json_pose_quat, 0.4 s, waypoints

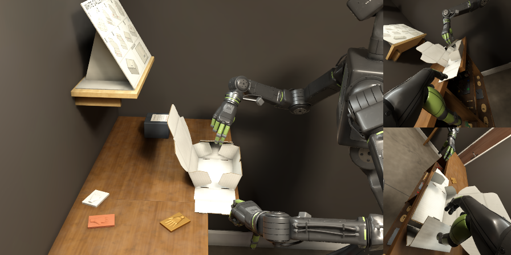R 501 -83 907, 27 6 -96, -4 100 5, 57, tips 15 10 124, 23 82 125, 6 81 125, -10 40 64, -22 40 56. L 322 343 844, 25 -32 -91, -56 72 -41, 96, tips 16 12 123, 23 -103 125, 6 -107 125, -10 -40 66, -22 -39 60. Base. Camera 205 1295 1593, 26 -87 -42, -95 -30 3
{"right": {"position": [0.501, -0.083, 0.907], "rotation": [0.135, -0.016, 0.990, 0.029], "gripper": 0.057, "thumb": [0.015, 0.010, 0.124], "index": [0.023, 0.082, 0.125], "middle": [0.006, 0.081, 0.125], "ring": [-0.010, 0.040, 0.064], "little": [-0.022, 0.040, 0.056]}, "left": {"position": [0.322, 0.343, 0.844], "rotation": [0.067, -0.318, 0.925, -0.196], "gripper": 0.096, "thumb": [0.016, 0.012, 0.123], "index": [0.023, -0.103, 0.125], "middle": [0.006, -0.107, 0.125], "ring": [-0.010, -0.040, 0.066], "little": [-0.022, -0.039, 0.060]}, "base": [0.000, 0.000, 0.000]}

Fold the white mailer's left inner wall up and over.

{"right": {"position": [0.507, -0.026, 0.901], "rotation": [0.006, 0.023, 1.000, -0.005], "gripper": 0.051, "thumb": [0.015, 0.014, 0.124], "index": [0.024, 0.080, 0.125], "middle": [0.007, 0.079, 0.125], "ring": [-0.010, 0.041, 0.066], "little": [-0.021, 0.040, 0.059]}, "left": {"position": [0.349, 0.337, 0.774], "rotation": [0.113, -0.295, 0.887, -0.336], "thumb": [0.015, 0.012, 0.123], "index": [0.024, -0.106, 0.124], "little": [-0.021, -0.039, 0.060]}}
